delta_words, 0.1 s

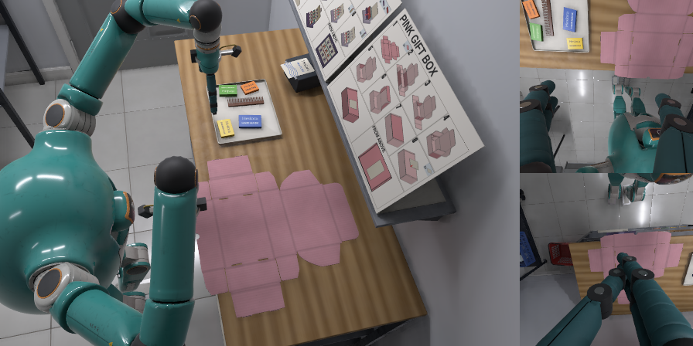R -99 871 365, 0 100 0, -20 0 98, 0, tips 0 22 143, 12 23 157, -12 23 157. L -77 881 785, 0 100 0, 20 0 -98, 126, tips 0 75 145, 12 -74 147, -12 -74 147. Base. Camera 2120, 6 86 51, 100 -7 0

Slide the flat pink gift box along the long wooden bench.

R left 1 away 1 tipaway 0t500517488i500486498m500486498 L left 1 away 1 tipaway 0 B508487503
